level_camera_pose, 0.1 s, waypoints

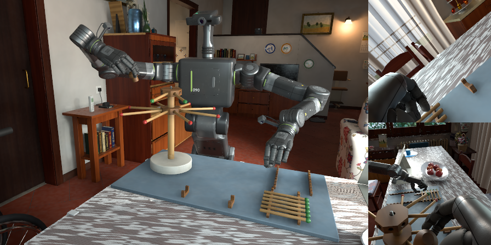R -200 67 1030, 52 76 38, 66 -8 -74, 30, tips 15 25 125, 24 69 125, 6 69 126, -10 43 56, -22 42 51. L 286 363 813, -23 94 -26, 52 34 78, 7, tips 18 -31 106, 18 -63 108, 6 -43 74, -10 -41 66, -21 -39 60. Base. Camera 476, 0 24 97, 100 -1 0
R450517508552576538566492426030t500500500i500500500m500500500r500500500l500500500 L572591453477594474552534578007t500500500i500500500m500500500r500500500l500500500 B500500500

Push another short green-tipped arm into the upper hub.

R450517508552576538566492425016t501512498i499496498m501495499r500499500l501499501 L581603449485594469539535585008m500500501l501500499
